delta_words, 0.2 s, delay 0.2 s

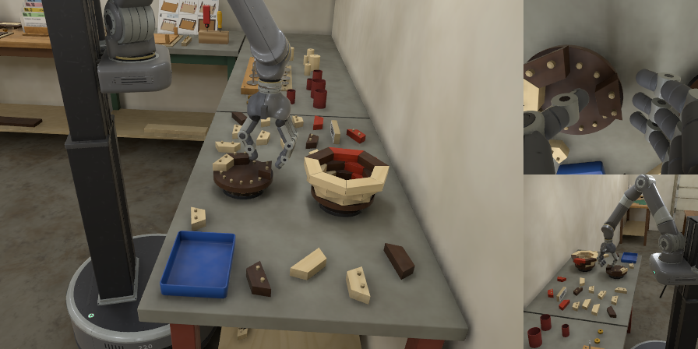R 31 510 1009, 0 100 -5, 97 -2 -23, 53, tips 0 -39 176, 30 38 178, 0 37 178, -30 38 179. Base. Camera 610, 1 49 87, 100 -3 0

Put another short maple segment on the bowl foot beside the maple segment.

R right 16 up 10 away 52 tipaway 1 cw 32 open 2t500498500i500501500m500501500r500501500 B500500500
